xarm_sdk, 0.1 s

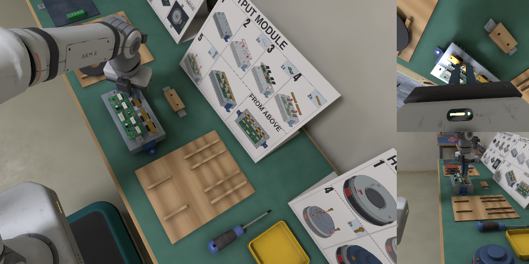R 499 270 915, 1 0 -100, 70 -72 0, 13. Camera 389 -139 1581, 29 29 -91, 85 -51 11
arm.set_servo_cartesian([499.2, 270.0, 915.0, 179.9, -0.4, 44.1])
arm.set_gripper_position(98)

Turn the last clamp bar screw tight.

arm.set_servo_cartesian([499.3, 270.0, 916.8, 179.9, -0.4, 55.6])
arm.set_gripper_position(175)
